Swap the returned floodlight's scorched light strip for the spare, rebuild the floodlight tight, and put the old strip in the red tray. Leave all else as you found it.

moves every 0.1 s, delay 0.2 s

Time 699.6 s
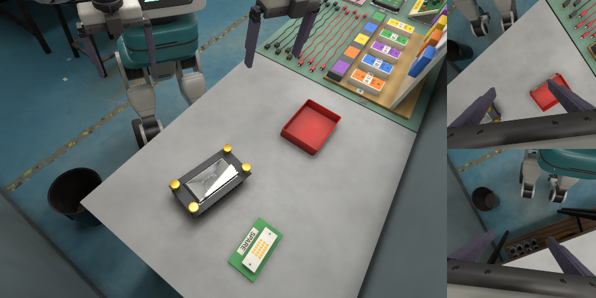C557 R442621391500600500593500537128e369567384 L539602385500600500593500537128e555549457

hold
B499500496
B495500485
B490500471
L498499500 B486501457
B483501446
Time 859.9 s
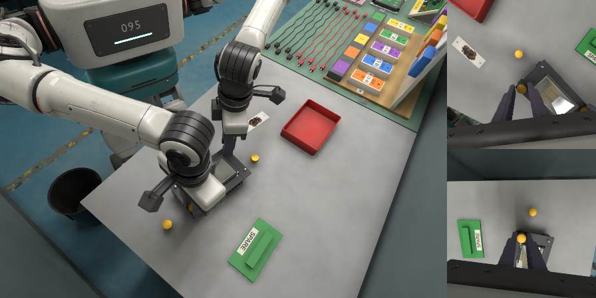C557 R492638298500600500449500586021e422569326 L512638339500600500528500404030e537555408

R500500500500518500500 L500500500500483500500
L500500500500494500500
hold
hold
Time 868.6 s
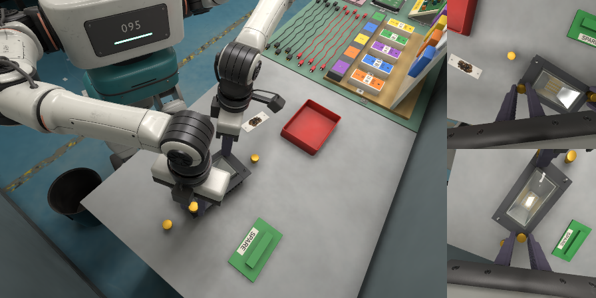C557 R492638298500600500600500497030e421578322 L511638339500600500481500402021e540559407

R500500500500441501500
R500500500500445501470 L500500500500504500500
R500500500500463500500 L500500500500524500500e502502500
R500500500500483500500 L500500500500545500500
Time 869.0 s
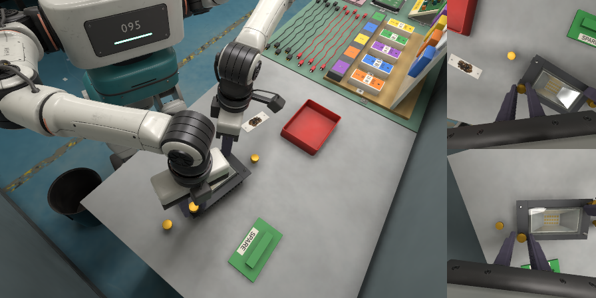C557 R492638298500600500574501567030e421579322 L511638339500600500479500402021e540559407

R500500500500494500500 L500500500500554500500
L500500500500555500500
L500500500500556500500
L500500500500556500500e504509499
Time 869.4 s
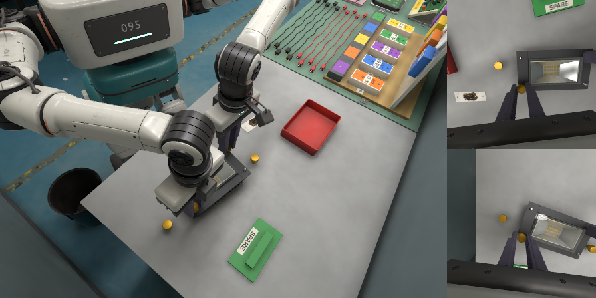C557 R492638298500600500562500578021e421579322 L511638339500600500418500443021e542563407

L500500500500556500500
L500500500500556500500
L500500500500556500500
R500500500500504500500 L500500500500556500500
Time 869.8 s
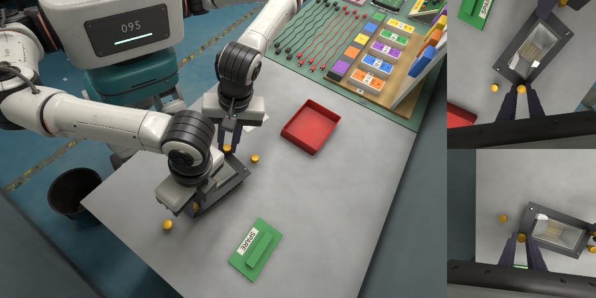C557 R492638298500600500562500578021e421580322 L512638339500600500403500524021e544568407

R500500500500524500500 L500500500500556500500e502506499
R500501500500545500500 L500500500500556500500
R500501500500554500500 L500500500500556500500
R500500500500555500500e500495501 L500500500500556500500
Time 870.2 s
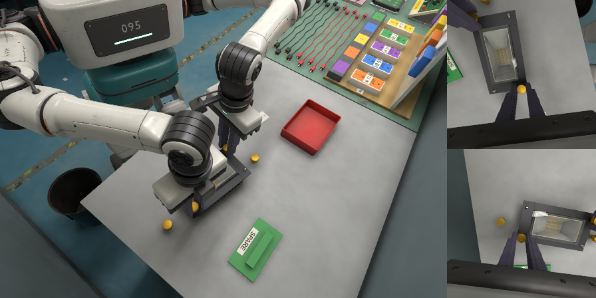C557 R492638298500600500586500552021e421579322 L512638339500600500454500589021e546571406

R500501500500555500500 L500500500500556500500
R500501500499556500500 L500500500500556500500
R500501500499556500500 L500500500500556500500e501505499
R500501500500556500500 L500500500500557500500
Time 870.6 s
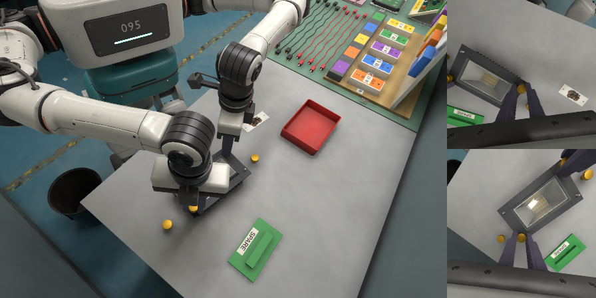C557 R492638298500600500595500470021e421578322 L512638339500600500537500593021e547575405

R500501500500556500500 L500500500500557500500
R500501500500556500500 L500500500500553500500
R500501500500556500500 L500500500500533500500
R500501500499556500500e500493502 L500500500500512500500
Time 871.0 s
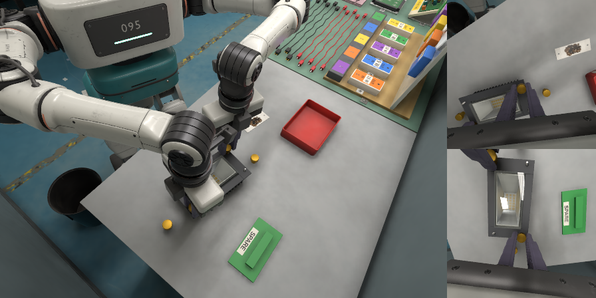C557 R492638298500600500541500409021e421577323 L512638339500600500593500536021e547578405

R500501500499556500500
R500501500499556500500
R500501500499556500500
R500501500500556500500
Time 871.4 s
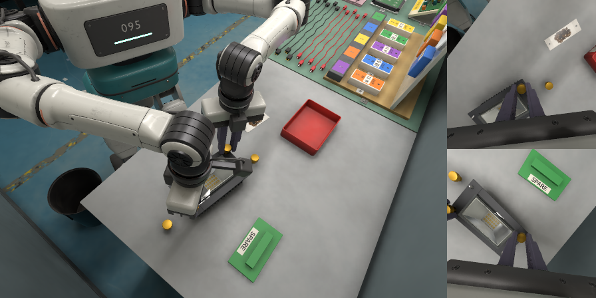C557 R492638298500600500458500409021e421574324 L512638339500600500597500526021e547578405

R500501500500556500500
R500501500500556500500
R500501500500556500500
R500501500500556500500
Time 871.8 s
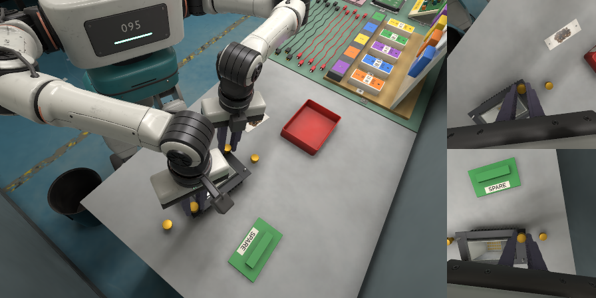C557 R492638298500600500404500471021e421573324 L512638339500600500597500526021e547578404

R500501500500556501500
R500501500500556501500e503493505
R500501500499557500500
R500500499500553500500
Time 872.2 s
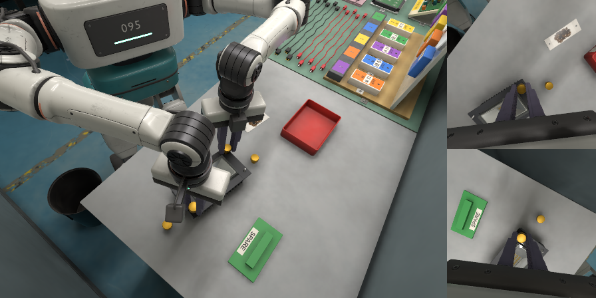C557 R492638299500600500415500552021e422571325 L512638339500600500597500526021e547578404

R500500500500533500500
R500500500500512500500
hold
hold
